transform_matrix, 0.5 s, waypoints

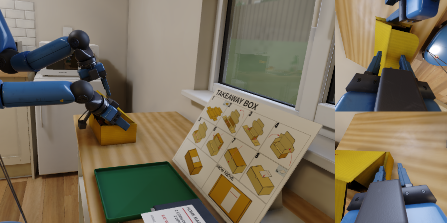R 585 -133 93, 68 36 -64, 38 -92 -12, 37. L 519 -26 181, 36 3 -93, -93 -7 -36, 52. Base. Camera 373 -1097 417, 36 89 -26, 93 -36 7
right matrix: 0.626 0.379 0.681 0.585 0.160 -0.918 0.364 -0.133 0.763 -0.119 -0.635 0.093; gripper: 0.037
left matrix: 0.081 -0.929 0.361 0.519 -0.997 -0.075 0.031 -0.026 -0.002 -0.362 -0.932 0.181; gripper: 0.052
base: 0.000 0.000 0.000

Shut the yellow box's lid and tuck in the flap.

right matrix: 0.650 0.379 0.658 0.584 0.183 -0.919 0.348 -0.132 0.737 -0.106 -0.668 0.072; gripper: 0.036
left matrix: 0.078 -0.905 0.418 0.549 -0.997 -0.071 0.033 -0.025 0.000 -0.419 -0.908 0.152; gripper: 0.051
